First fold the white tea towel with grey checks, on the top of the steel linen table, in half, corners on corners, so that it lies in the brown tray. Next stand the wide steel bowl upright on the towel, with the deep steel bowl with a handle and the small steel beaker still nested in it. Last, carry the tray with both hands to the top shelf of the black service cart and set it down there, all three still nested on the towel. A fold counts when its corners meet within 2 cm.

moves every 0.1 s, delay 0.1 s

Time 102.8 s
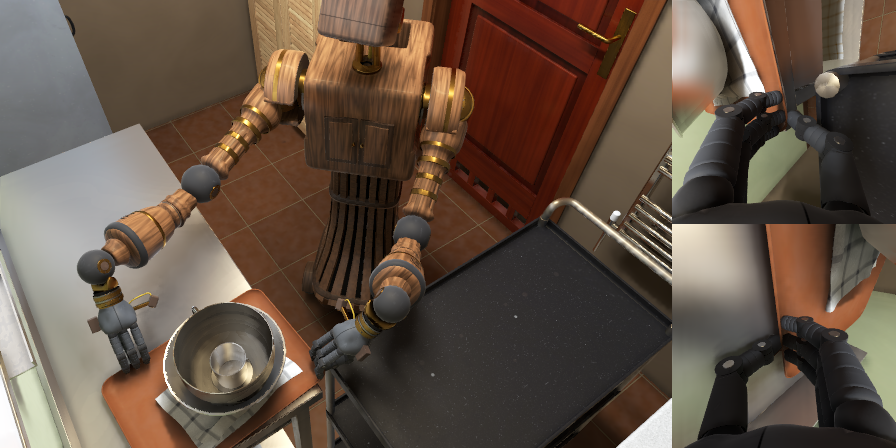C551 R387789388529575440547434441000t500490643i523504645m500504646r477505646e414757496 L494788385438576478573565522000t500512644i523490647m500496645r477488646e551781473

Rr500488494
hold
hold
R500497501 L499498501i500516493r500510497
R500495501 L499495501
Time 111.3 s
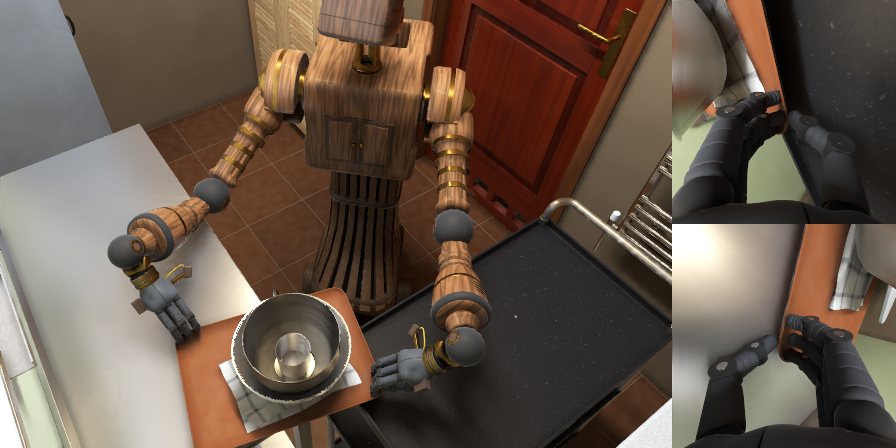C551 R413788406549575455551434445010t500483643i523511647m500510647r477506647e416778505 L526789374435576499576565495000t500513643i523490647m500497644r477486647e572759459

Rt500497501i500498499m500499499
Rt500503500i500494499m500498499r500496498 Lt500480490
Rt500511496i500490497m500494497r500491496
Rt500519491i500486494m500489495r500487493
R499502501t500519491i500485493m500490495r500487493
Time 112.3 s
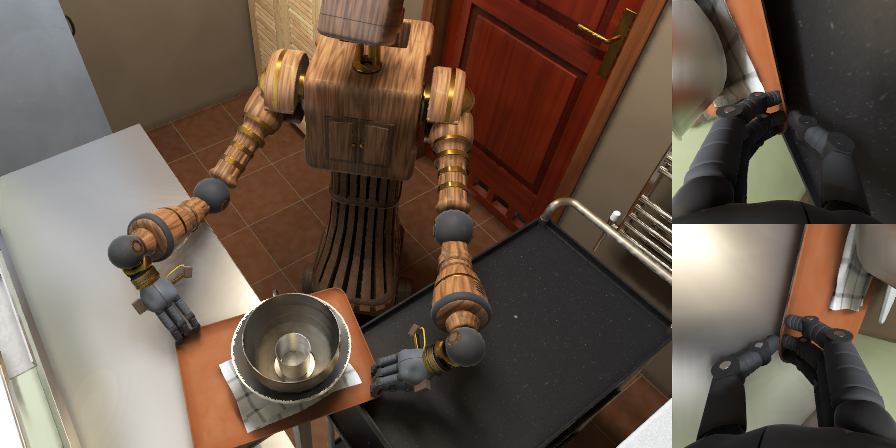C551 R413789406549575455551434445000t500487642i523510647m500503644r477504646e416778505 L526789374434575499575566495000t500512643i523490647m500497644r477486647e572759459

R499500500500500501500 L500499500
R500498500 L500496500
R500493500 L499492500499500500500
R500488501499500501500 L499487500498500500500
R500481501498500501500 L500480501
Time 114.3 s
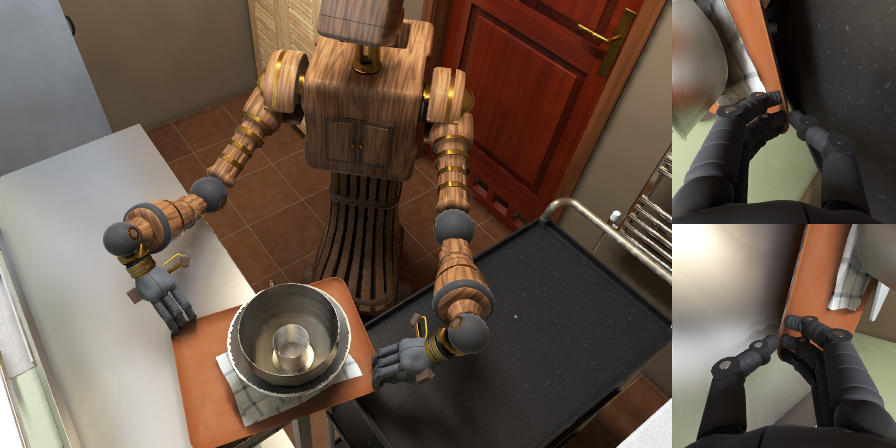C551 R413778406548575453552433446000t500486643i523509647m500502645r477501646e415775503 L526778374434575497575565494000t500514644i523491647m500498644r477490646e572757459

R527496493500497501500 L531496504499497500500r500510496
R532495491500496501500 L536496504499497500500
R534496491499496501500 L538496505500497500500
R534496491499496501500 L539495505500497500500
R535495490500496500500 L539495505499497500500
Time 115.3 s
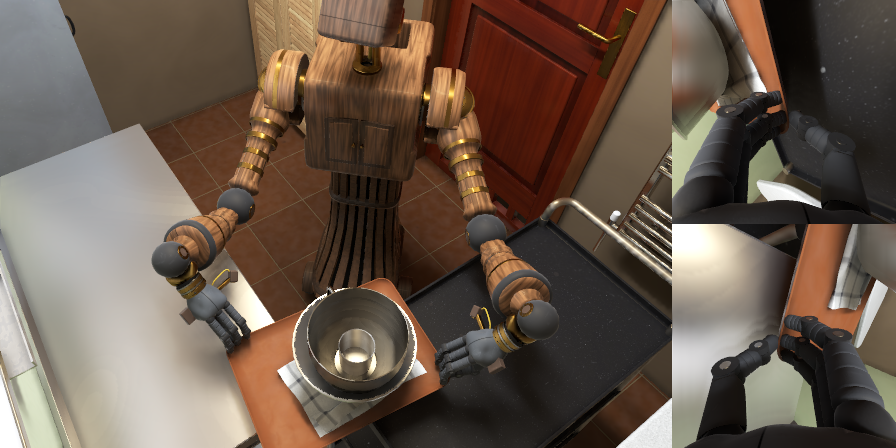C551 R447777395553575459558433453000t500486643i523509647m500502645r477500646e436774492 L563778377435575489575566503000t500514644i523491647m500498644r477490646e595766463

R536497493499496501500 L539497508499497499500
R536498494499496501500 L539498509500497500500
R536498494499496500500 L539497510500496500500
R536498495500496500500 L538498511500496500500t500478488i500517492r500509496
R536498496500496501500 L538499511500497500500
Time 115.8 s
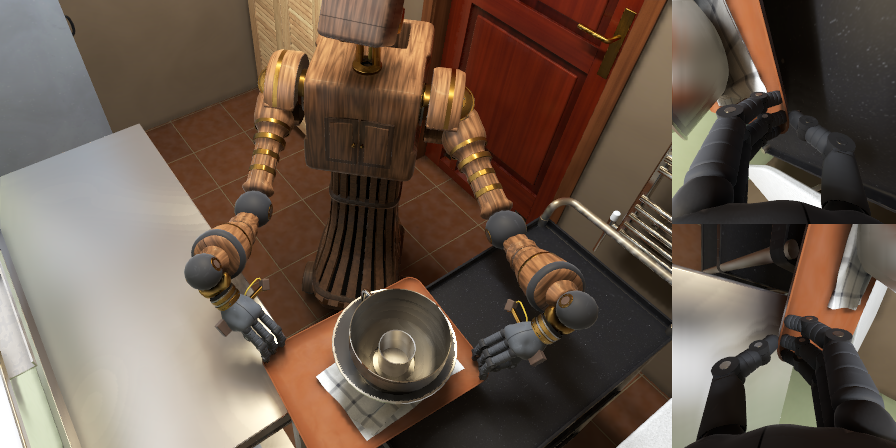C551 R467778390556574463561433457000t500486643i523509647m500502645r477500646e448772488 L584778380436575484575566508000t500514644i523491647m500498644r477490646e609768468

R536499496499496501500 L538499512499497499500
R536500497499496500500 L538499513499497499500
R536500498499496500500 L537499513500497500500
R536500499499496500500t500520489i500485494r500492496 L537500514500497500500
R536500499500496500500 L537501514500497499500
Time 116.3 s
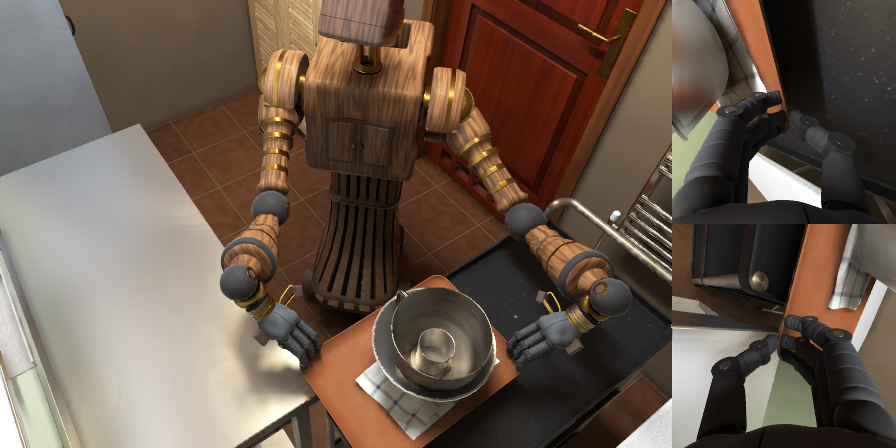C551 R489780387558574468564433462000t500486643i523509647m500502645r477500646e462769485 L606780386437575480574566514000t500514644i523491647m500498644r477490646e626769476

R536500499500496501500 L537500515500496499500
R536500500499496501500 L537500515500496500500r500508497
R536501500499496500500 L537500515499497500500
R536501499499496500500 L536501515499497499500
R533504500499496501500 L533504514500497499500
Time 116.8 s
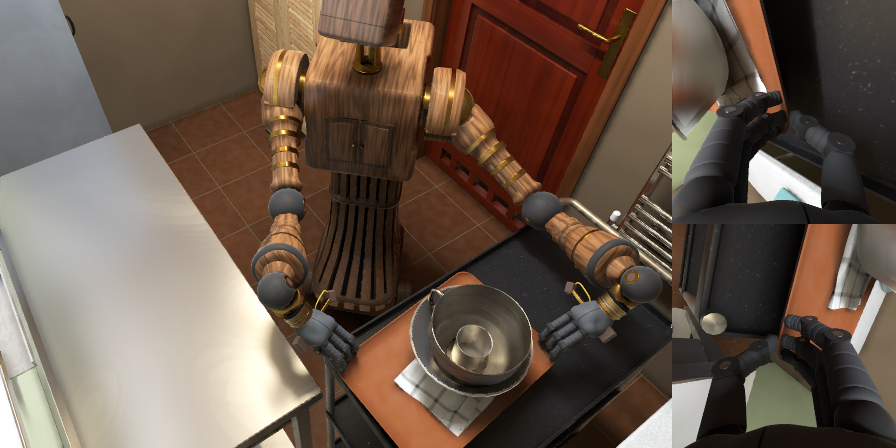C551 R510782385561574472567433467000t500486643i523509647m500502645r477500646e473764484 L626782393439575475573566519000t500514644i523491647m500498644r477490646e638767486

R529508501499497501500 L529508513500497500500
R520513500499498500500 L520513509
R510516501 L511516506
R502516501 L503515503500500499500
R499513501 L500512502
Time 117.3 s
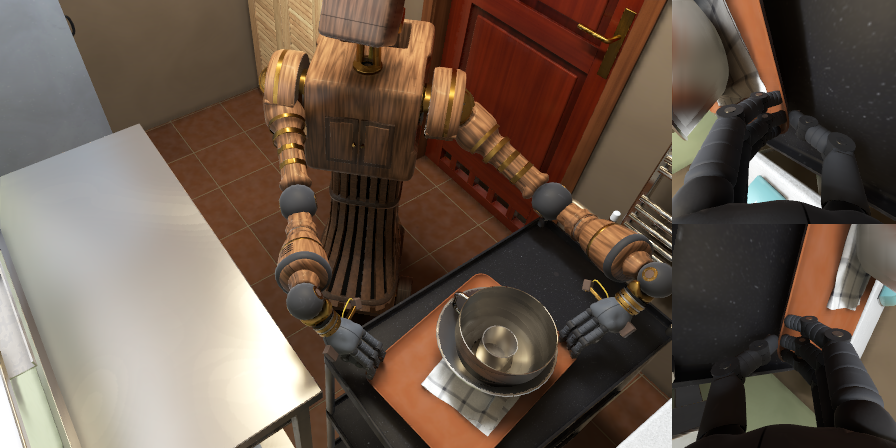C551 R521789385561574474568433470000t500486643i523509647m500502645r477500646e477763484 L638789397440575473572566522000t500514644i523491647m500498644r477490646e642767490

R499506502 L499505502
hold
R499496502 L500496503
hold
Rt500521489i500485493r500493496
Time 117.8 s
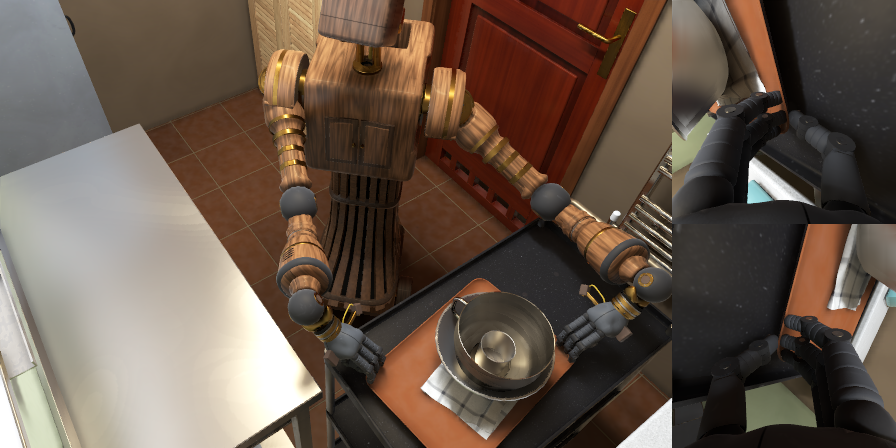C551 R521793385562574474568433470000t500486643i523509647m500502645r477500646e477764484 L638793397440575473572566522000t500514644i523491647m500498644r477490646e642769491

hold
L499496502
R498496501
hold
hold
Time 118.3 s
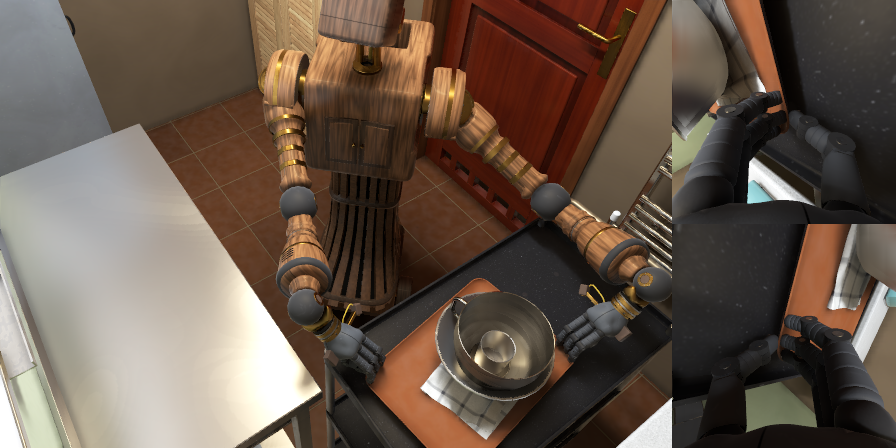C551 R521793385562574474568433470000t500486643i523509647m500502645r477501646e477764484 L638793397440575473572566522000t500514644i523491647m500498644r477490646e642769492

hold
R499498502 L500497502
R499500502 L500499502
R499501502 L500500502
R499501502500499501500 L500500502t500477488r500507498
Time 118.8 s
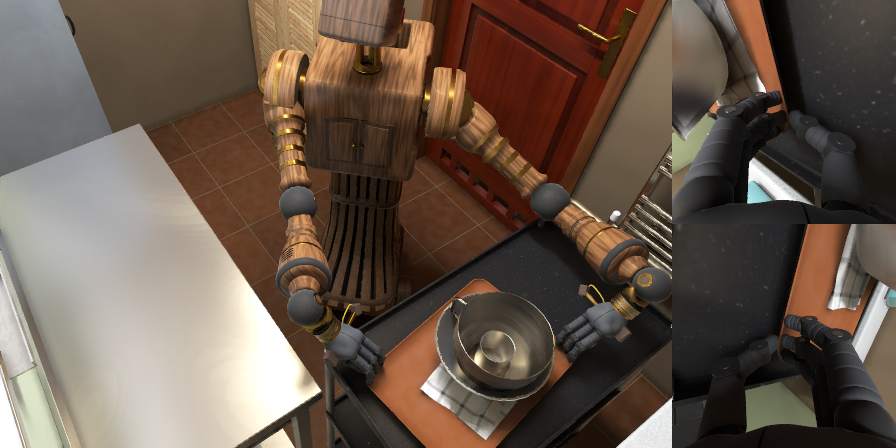C551 R521794385562574474568433470000t500486643i523509647m500502645r477501646e477764484 L637794397440575472572566522000t500514644i523491647m500498644r477490646e642769492

R499501501 L500500502
R499501501500500500500 L499501502501501500500
R499501502500500500500 L499501502
R499502502 L500500501
L500500502501500499500
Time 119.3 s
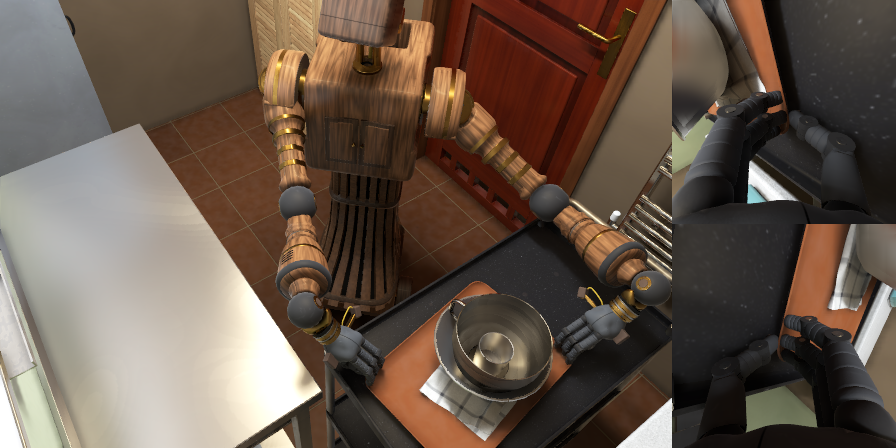C551 R521796385562575475568433469000t500486643i523509647m500502645r477501646e477764484 L637796397440575473572566522000t500514644i523491647m500498644r477490646e642770491

R499501502501500501500
hold
hold
R500501501t500516492i500488495m500496498r500494498 L499499501501500500500t500483492i500513494m500505498r500506498
R501499501t500505497i500496498m500498499r500498499 L499498501t500494497i500505498m500502499r500502499
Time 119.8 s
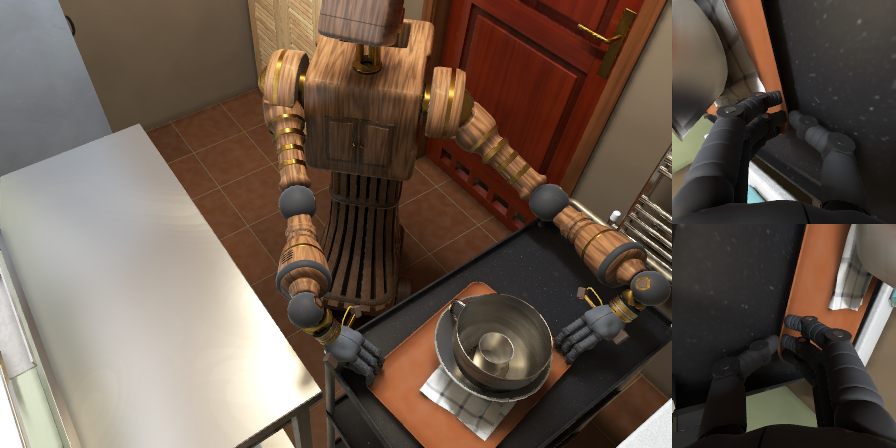C551 R521796385561575475568434469000t500487643i523510647m500502645r477502646e477764484 L637797397440575473572565523000t500513644i523491647m500498644r477489646e642770491

R501498500t500499500i500501500m500501500r500501500 L498496501t500501500i500499500m500499500r500499500
R501496500t500498500i500502500m500502500r500502500 L498495500t500502500i500498500m500498500r500498500
R501495501500500499500t500497500i500503500m500504500r500504500 L498495500t500503500i500496500m500496500r500496500
R502494500t500497500i500504500m500505500r500505500 L498495500t500503499i500495500m500495500r500495500
R501494500t500491500i500510500m500515501r500517500 L498495500t500507499i500489499m500486501r500492500
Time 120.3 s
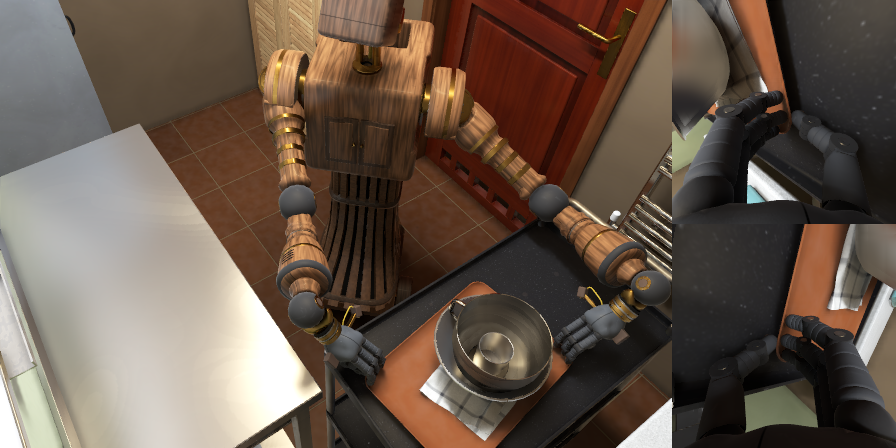C551 R521795385562575475568434468005t500482644i523512647m500505645r477504646e477763484 L637795397440576474572565524006t500519645i523488647m500495644r477487646e641770491

R500493500500499500500t500489501m500514502 L499494501t500507500i500491500m500486502
R496490502501498498500t500490500m500512501 L504490502t500506500m500488502r500495500
R491486504502497496500t500494501r500506501 L509485503t500504500i500497500
R488481505t500500501m500503500 L511480504t500501500
R486475506500500500500t500504500 L512475505t500497500m500498500
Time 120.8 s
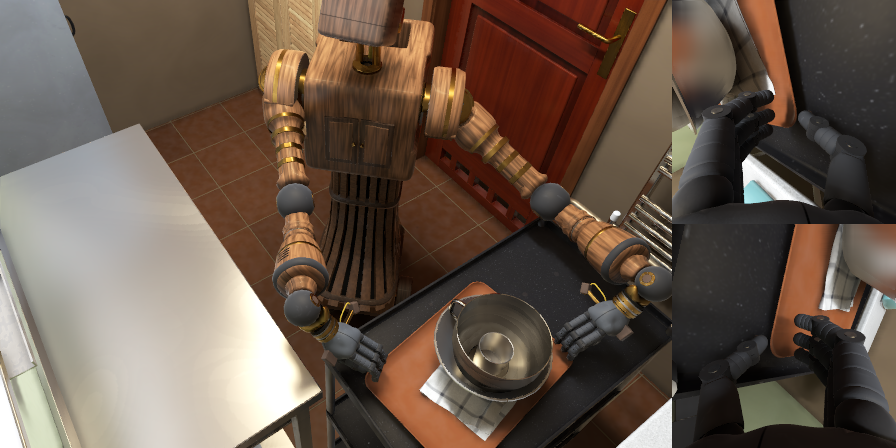C551 R520791385564573478567432469031t500471645i523521647m500519646r477519646e475760483 L638791398440576474572565523028t500527645i523479647m500481646r477480646e642768490

R485469508t500507500r500501500 L516469507t500495500
R482464509500501501500 L520464508
R477461511499501502500 L524461509
R474462513499501502500 L526462509
R479469511 L522469508
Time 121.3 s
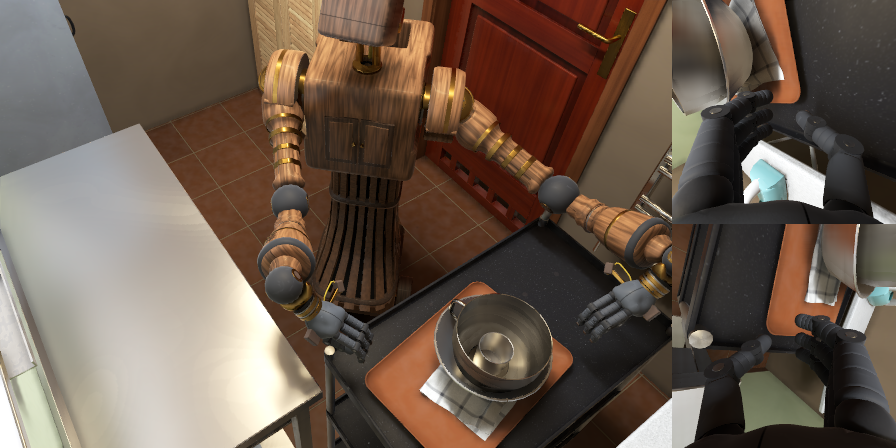C551 R509771390563574476568433469026t500477645i523521647m500520646r477521647e471762483 L650772402440576474572565523026t500523645i523479647m500479646r477479646e644755487

R486478507500501501500 L515478506
R493489504 L508489503
R498496501 L503496501
hold
hold
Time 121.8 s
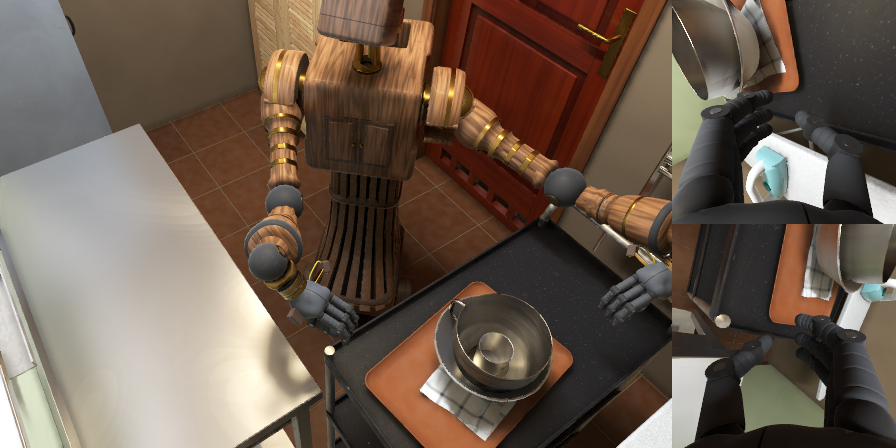C551 R503763393561575475568434468026t500477645i523521647m500520646r477521647e469761482 L655764404440576474572565523026t500523645i523479647m500479646r477479646e644749485

hold
hold
R500500500 L500500499
R501501500 L501501498
hold
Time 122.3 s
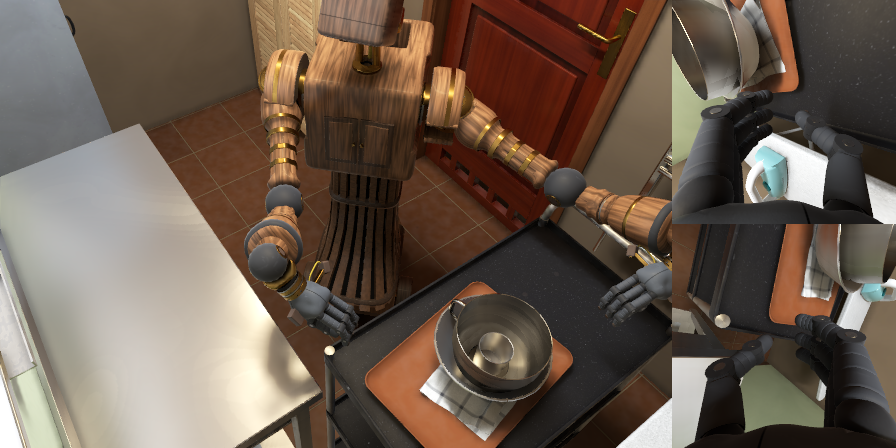C551 R504763393562575475568434468026t500477645i523521647m500520646r477521647e469761482 L655764404440576474572565524026t500523645i523479647m500479646r477479646e644749485

R500500500
R500499500
hold
hold
hold
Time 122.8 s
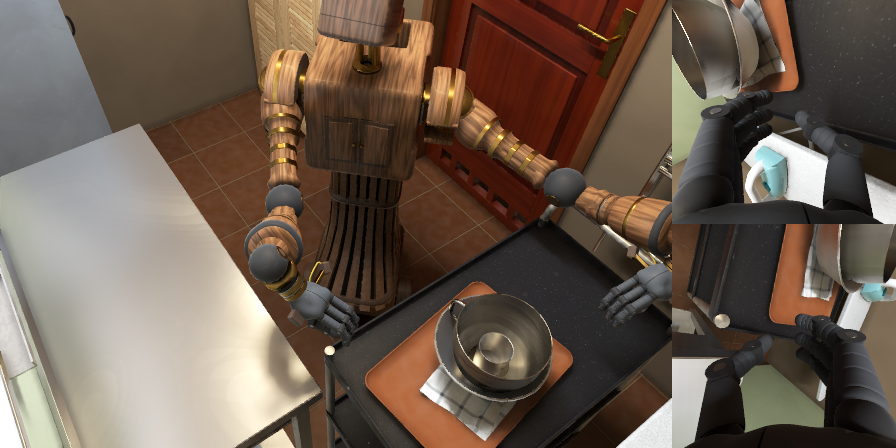C551 R504764393562575475568434468026t500477645i523521647m500520646r477521647e469761482 L656764403440576474572565523026t500523645i523479647m500479646r477479646e644749484

hold
hold
hold
hold
hold
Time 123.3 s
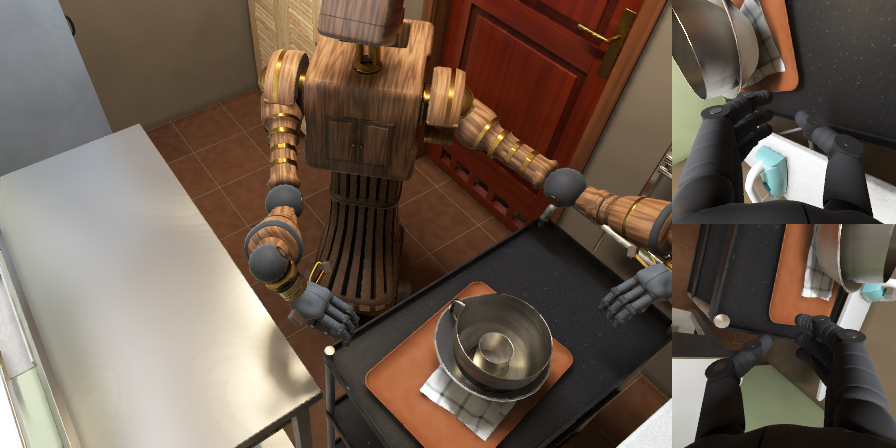C551 R504764393562575475568434468026t500477645i523521647m500520646r477521647e469761482 L656764403440576474572565524026t500523645i523479647m500479646r477479646e644749484

hold
hold
hold
hold
hold
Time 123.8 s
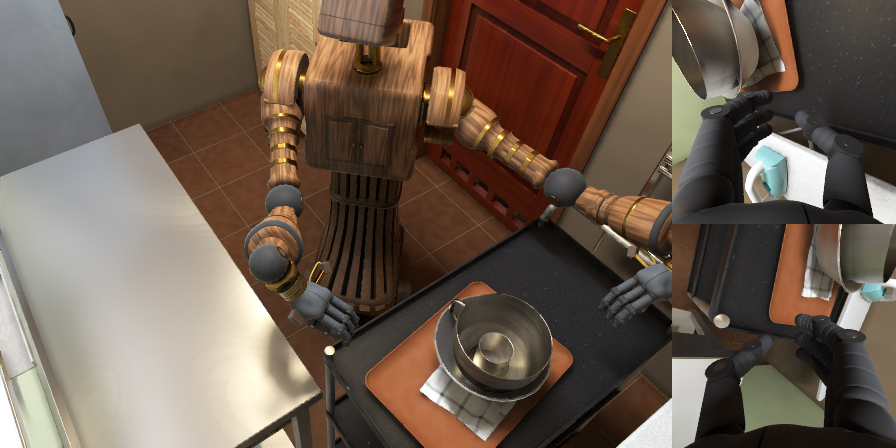C551 R504764393562575475568434468026t500477645i523521647m500520646r477521647e469761482 L656764403440576474572565524026t500523645i523479647m500479646r477479646e644749484

hold
hold
hold
hold
hold
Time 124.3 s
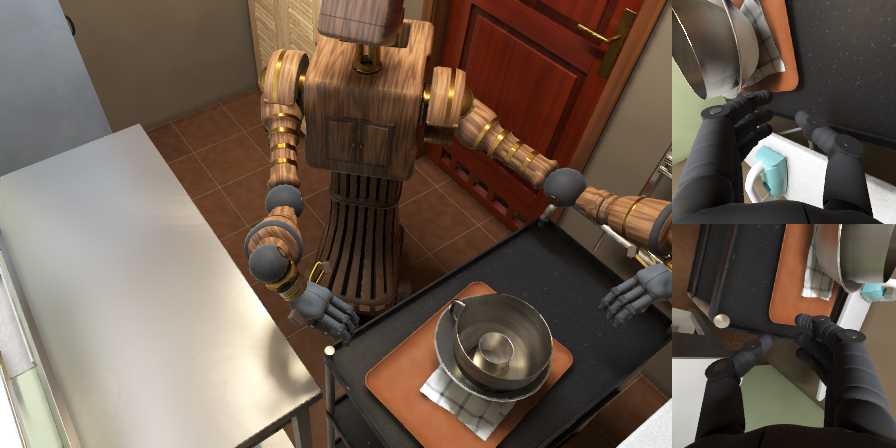C551 R504764393562575475568434468026t500477645i523521647m500520646r477521647e469761482 L656764403440576474572565524026t500523645i523479647m500479646r477479646e644749484

done
